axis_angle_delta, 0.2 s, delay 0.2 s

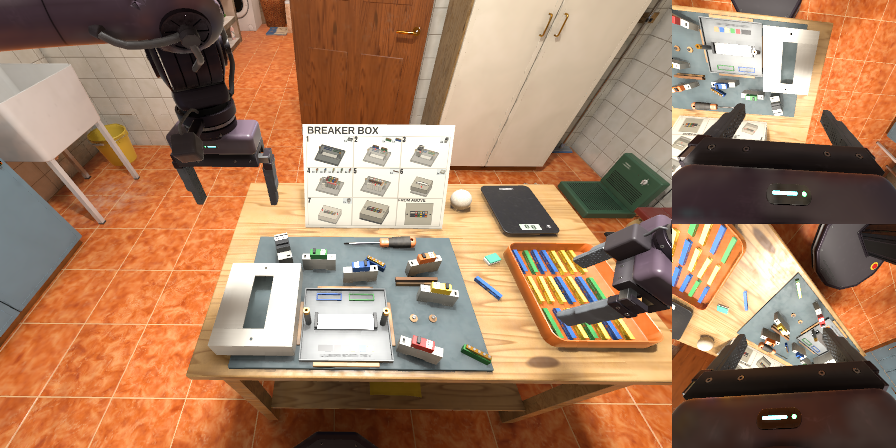R 347 -356 283, 19 23 -96, -78 62 -1, 110. L 472 165 345, 0 0 -100, 0 100 0, 110. Base. Camera 133 -1 651, 67 1 -74, 1 -100 0

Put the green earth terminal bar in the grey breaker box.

right position: -0.3 2.5 -2.2; rotation: 0.06 -0.29 0.96 27.2
left position: 0.0 0.0 0.0; rotation: -0.40 -0.91 -0.07 0.1
base: 0.0 0.0 0.0
